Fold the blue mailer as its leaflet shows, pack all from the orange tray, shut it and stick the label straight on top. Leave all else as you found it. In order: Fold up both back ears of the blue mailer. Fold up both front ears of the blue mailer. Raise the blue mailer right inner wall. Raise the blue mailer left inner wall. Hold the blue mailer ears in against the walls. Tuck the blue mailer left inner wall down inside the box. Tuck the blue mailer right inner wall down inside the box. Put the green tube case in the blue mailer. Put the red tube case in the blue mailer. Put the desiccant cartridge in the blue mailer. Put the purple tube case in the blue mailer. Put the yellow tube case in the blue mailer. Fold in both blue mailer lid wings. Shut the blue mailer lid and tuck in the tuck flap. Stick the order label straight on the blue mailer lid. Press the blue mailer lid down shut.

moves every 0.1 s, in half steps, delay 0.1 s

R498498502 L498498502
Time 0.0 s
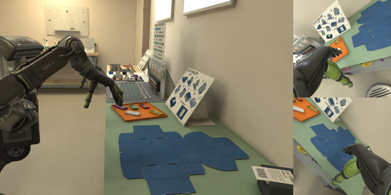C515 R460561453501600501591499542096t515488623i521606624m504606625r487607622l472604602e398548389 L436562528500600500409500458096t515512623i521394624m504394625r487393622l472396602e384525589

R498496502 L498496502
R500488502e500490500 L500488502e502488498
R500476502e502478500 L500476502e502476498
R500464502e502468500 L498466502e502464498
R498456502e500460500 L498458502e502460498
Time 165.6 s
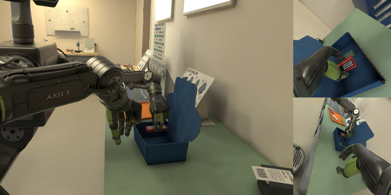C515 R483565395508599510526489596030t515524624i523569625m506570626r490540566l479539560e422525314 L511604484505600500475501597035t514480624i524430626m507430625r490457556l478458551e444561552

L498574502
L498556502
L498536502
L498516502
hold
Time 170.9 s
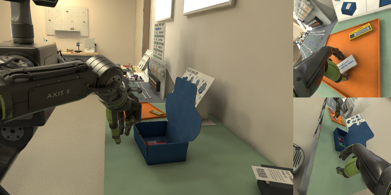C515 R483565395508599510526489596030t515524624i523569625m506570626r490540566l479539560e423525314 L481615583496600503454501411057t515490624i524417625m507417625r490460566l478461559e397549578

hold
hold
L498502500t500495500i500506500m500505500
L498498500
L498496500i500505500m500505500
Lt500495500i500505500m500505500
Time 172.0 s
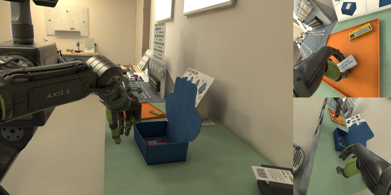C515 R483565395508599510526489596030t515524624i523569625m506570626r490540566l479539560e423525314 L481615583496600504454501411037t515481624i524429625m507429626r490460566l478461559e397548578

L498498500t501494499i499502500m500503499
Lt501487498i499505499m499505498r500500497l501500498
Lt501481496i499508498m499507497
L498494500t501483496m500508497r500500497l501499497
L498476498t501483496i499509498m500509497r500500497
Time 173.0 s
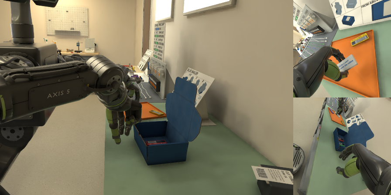C515 R483565395508599510526489596030t515524624i523569625m506570626r490540566l479539560e423525314 L483596576497600505433501426035t515479624i524429625m506429625r490460559l479460554e394542579

L518476426500572500500
L519482424500572500500
L520482426500572500500r500499499l500499498
L518484428500574498500
L518484426500574498500
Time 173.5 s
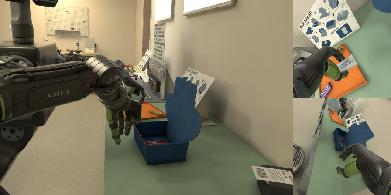C515 R483565395508599510526489596030t515524624i523569625m506570626r490540566l479539560e423525314 L488592558500600506403501477035t515479624i524429625m506429625r490459557l478459551e393540579

L518484426500572500500r499499499
L521484423500572500500
L524486417500572498500e546518494
L527488404500572498500
L531488386500570500500
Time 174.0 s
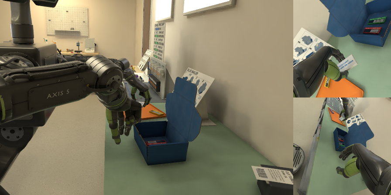C515 R483565395508599510526489596030t515524624i523569625m506570626r490540566l479539560e423526314 L495588532504600504413501549035t515479624i524429625m506429625r490458556l478458551e403545578

L537492373500564500500
L541496365500556500500
L541498364498548500500
L540498362498544498500
L539498364500544498500e607512422
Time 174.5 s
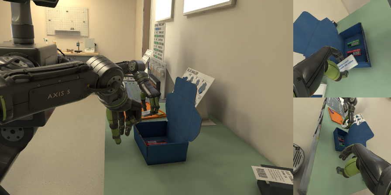C515 R483565395508599510526489596030t515524624i523569625m506570626r490540566l479539560e423526314 L507587496505600501446501584035t515479624i524429625m506429625r490458556l478458551e433555564

L539498364500544498500
L537510373500540498500
L532528390500534498500t500483497r500499499
L520556428500522498500
L511576467498510498500
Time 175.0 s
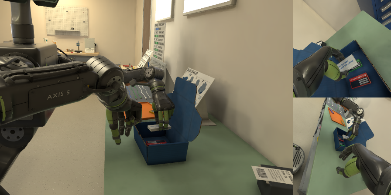C515 R483565395508599510526488596030t515524624i523569625m506570626r490540566l479539560e423526314 L515594468505600500474501596035t514479624i524429625m506429625r490457556l478458551e453559542

L503584493
L499576504500500500500
L497554505
L498534500
L498516500
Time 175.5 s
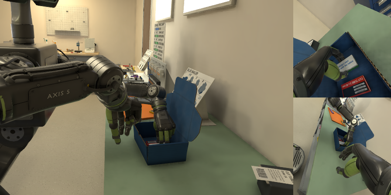C515 R483565395508599510526489596030t515524624i523569625m506570626r490540566l479539560e423526314 L516611467505600500475501597035t514479624i524430625m506429625r490457556l478458551e451567539

hold
L497498503500500498500
hold
hold
hold
hold
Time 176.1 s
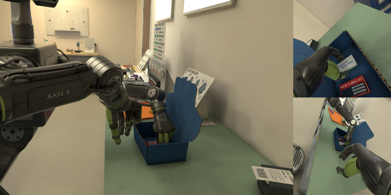C515 R483565395508599510526488596030t515524624i523569625m506570626r490540566l479539560e423526314 L516612467505600500475501597035t514479624i524430625m506429625r490457556l478458551e451567539

L498500502
L499500504
hold
Lt502482496
L497500503
hold
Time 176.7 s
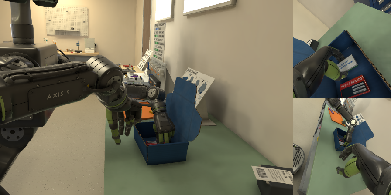C515 R483565395508599510526488596030t515524624i523569625m506570626r490540566l479539560e423526314 L516612468505600500475501597035t514479624i524430625m506429625r490457556l478458551e451567539

Lt501491499i500504500m500505499
Lt500501500i500501500m500501500
Lt500502500i500498500m500498500
Lt500504500i500496500m500496500
Lt500507500i500491500m500490500r500501502l500501501
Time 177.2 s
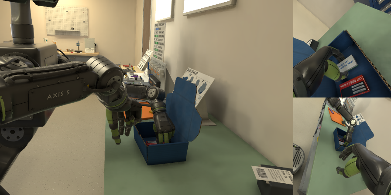C515 R483565395508599510526488596030t515524624i523569625m506570626r490540566l479539560e423526314 L516612468505600500475501597042t514483624i524426625m507426626r490457556l478459551e451567539

Lt501506500m500492500r500502506l501502505
Lt501503500r500501504l500501504
Ll500501503
L498486500r500501505l500501504
L498464500r500501505l501501504
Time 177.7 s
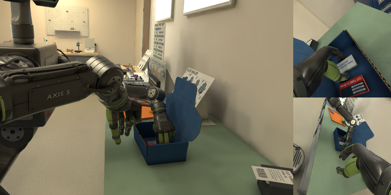C515 R483565395508599510526488596030t515524624i523569625m506570626r490540566l479539560e423526314 L516611468505600500475501597053t515487624i524420625m507419625r490459561l478461556e451567539

L497434503r500501504l501500504e513466511
L493406506r500500502
L484404530500494500500
L471424570500486500500
L459452610500480500500
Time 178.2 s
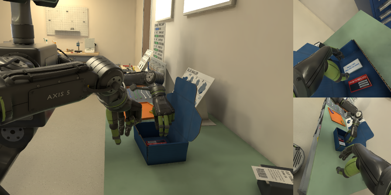C515 R483565395508599510526488596030t515524624i523569625m506570626r490540566l479539560e423526314 L512590478506600500468501595053t515487624i524420625m507419625r490460566l479461560e450558548

L452478630500476502500
L451496636500474502500
L452500638500474500500
L451500636500474500500e391472572
L451500636500472502500e391462562
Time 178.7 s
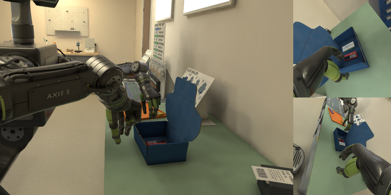C515 R483565395508599510526488596030t515524624i523569625m506570626r490540566l479539560e422526314 L499589514506600501446502584053t515487624i524420625m507419625r490460566l479461560e423553570

L451502636500466502500
L451506636500456502500
L451510634500446500500
L450516630500438500500
L451518626500432500500
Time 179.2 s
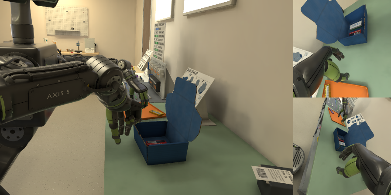C515 R483565395508599510526489596030t515524624i523569625m506570626r490540566l479539560e423526314 L486592550504600503413502549053t515487624i524420625m507419625r490460566l479461560e393540580

L454520621500430500500
L455522617500428500500
L456524615500428500500
L456524615500428502500
L456522615500428502500
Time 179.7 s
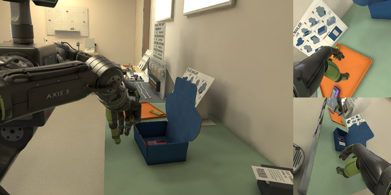C515 R483565395508599510526489596030t515524624i523569625m506570626r490540566l479539560e423526314 L473599582500600505401501485053t515487624i524420625m507419625r490460566l479461560e377525579

L455522617500426500500
L455524617500426500500
L461522605500434500500
L470516583500448500500
L481510552500468500500
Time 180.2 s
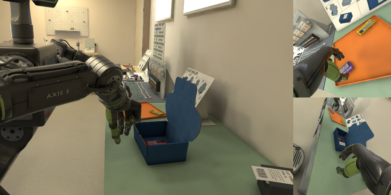C515 R483565396508599510526489596030t515524624i523569625m506570626r490540566l479539560e423526314 L462604609498600504425501434053t515487624i524420625m507419625r490460566l479461560e376523578

L492502520502486500500
hold
hold
hold
hold
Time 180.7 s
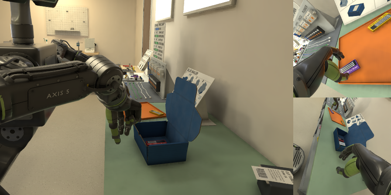C515 R483565395508599510526489596030t515524624i523569625m506570626r490540566l479539560e423526314 L462604610498600505427502431053t515487624i524420625m507419625r490460566l479461560e376523578

hold
L503498495
hold
hold
hold
L493514504t500499500i500501500m500501500
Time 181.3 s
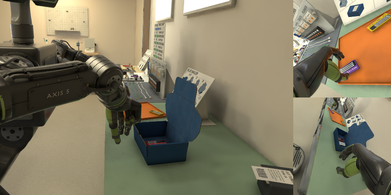C515 R483565395508599510526489596030t515524624i523569625m506570626r490540566l479539560e423526314 L462604610498600505427502431053t515487624i524420625m507419625r490460566l479461560e376524578

L486530509
L488540509
L495542503
L498534500
L498524500
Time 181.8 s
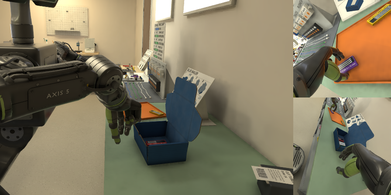C515 R483565396508599510526489596030t515524624i523569625m506570626r490540566l479539560e423526314 L460615611497600505427502431051t515487624i524421625m507420626r490460566l479461560e378527579

L500510498500500500500
Lt501499500
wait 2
L500500500t501495500i500505500m500505500
L500498500
L500496500500500500500i500505500m500505500
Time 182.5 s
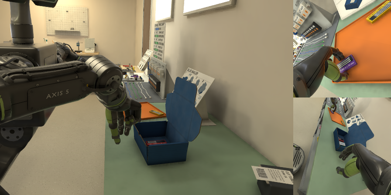C515 R483565395508599510526489596030t515524624i523569625m506570626r490540566l479539560e423526314 L460615611497600505427501431047t514485624i524423625m507423626r490460566l479461560e378527579

Lt501496500i500505500m500505500
Lt500496500i500505500m500505500
Li500505500m500505500
Lt501500500i500501500m500501500
Lt501493499i499503499m500503499r500500499l500500499
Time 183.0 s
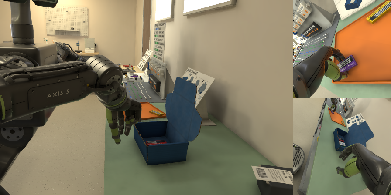C515 R483565395508599510526489596030t515524624i523569625m506570626r490540566l479539560e423526314 L460615611497600505427501431037t515481624i524429626m507429626r490460566l479461560e378527579

L500498498t501486498i499505499m500506498r500500497l500500497
Lt501481496i499508498m499508497l501500497
Lt501483496r500500497
Lt501482496i499510498m499509497r500500497l501499497
L500494498
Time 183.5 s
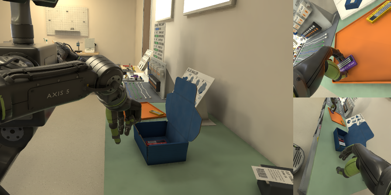C515 R483565395508599510526489596030t515524624i523569625m506570626r490540566l479539560e423526314 L460615611497600505427501431035t515479624i523429625m506429625r490460562l479461556e378527579

L500474498r500500497l500500498
L501450496500502500500r500499497l500500498
L506424482500510500500
L512408462502522500500r500499498l500499498e469468491
L526426426502544500500
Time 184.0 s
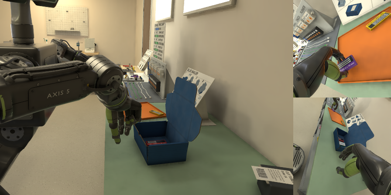C515 R483565396508599510526489596030t515524624i523569625m506570626r490540566l479539560e423526314 L462600608498600505422502437035t515479624i523429625m506429625r490459558l479460553e374521578

L539454395500562500500
L544476379500572502500r500499499l500499499
L546482379500574502500
L548486378500574500500
L546486379500572500500r499499499
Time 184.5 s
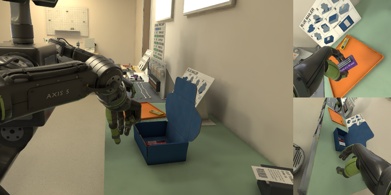C515 R483565395508599510526489596030t515524624i523569625m506570626r490540566l479539560e423526314 L475592574501600506400501503035t515479624i523429625m506429625r490458557l478458551e376523578

L546486379500572500500
L547484381498574500500
L548484378498574500500
L549486374500572498500e595570495
L550488370500566498500e609566483
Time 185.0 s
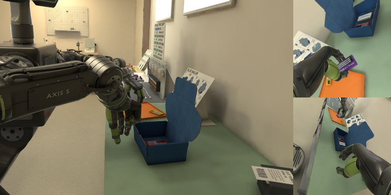C515 R483565395508599510526489596030t515524624i523569625m506570626r490540566l479539560e423526314 L487589544504600503420501559035t515479624i523429625m506429625r490457556l478458551e395541579

L552488367500560500500
L551494365500550500500
L552496367500542500500
L551498365498538498500
L552500367498536498500
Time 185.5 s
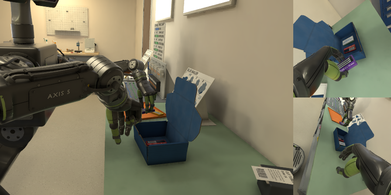C515 R483565395508599510526489596030t515524624i523569625m506570626r490540566l479539560e423526314 L504588505505600500458502591035t515479624i523429625m506429625r490457556l478458551e427555567

L547512374500532500500
L541526390500526500500
L527554428500518498500e545522447
L513576466e512528471
L503582493
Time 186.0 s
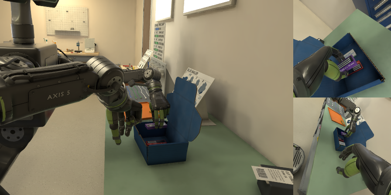C515 R483565395508599510526488596030t515524624i523569625m506570626r490540566l479539560e422525314 L512598484504600500475501597035t515479624i523429625m506429625r490457556l478458551e445561551

L498576502
L497556503t500482496m500509498
L498536500
L498516500
hold
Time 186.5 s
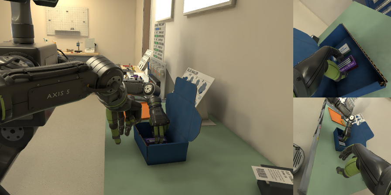C515 R483565395508599510526488596030t515524624i523569625m506570626r490540566l479539560e422525314 L512612484505600500474502597035t514479624i523430625m506429626r490457556l478458551e443567549

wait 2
Lt501491498i500505499m500505498
Lt500501500i500501500m500501500
Lt500502500i500498500m500498500
Lt500503500i500495500m500495500
Lt501506500i500492500m500490500r500501502l500501501
Lt501505500m500493500r501503503l500500503
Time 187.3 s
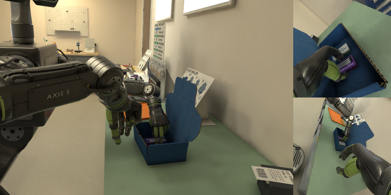C515 R483565395508599510526488596030t515524624i523569625m506570626r490540566l479539560e423525314 L512612484505600500474501597045t514484624i524424625m506424626r490458557l478459551e443567549

Lt501502500r500502506l500501504
L498496502500502500500r500501504l501503504
L498484500r500500503l501502504
L498462500r500500502l501501504
L496434501m500501499r500500502
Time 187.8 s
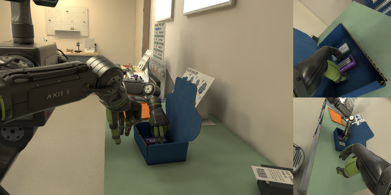C515 R483565395508599510526488596030t515524624i523569625m506570626r490540566l479539560e422525314 L512609484505600500475501597050t515486624i524421625m506420626r490460563l479461558e443566549

L495406503500498500500r500500502
L486402530500490500500r500500502
L472424576500476500500r500500502
L461456616500464500500e422468581
L453482636500458500500
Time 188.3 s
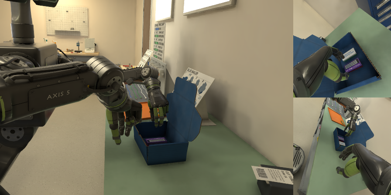C515 R483565395507599510526488596030t515524624i523569625m506570626r490540566l479539560e422525314 L507589498505600501460501592050t515486624i524421625m506421625r490460566l479461559e436557561

L453496644498454500500
L459500643498452502500
L473504642500444502500
L488510636500436500500
L505518628500428500500
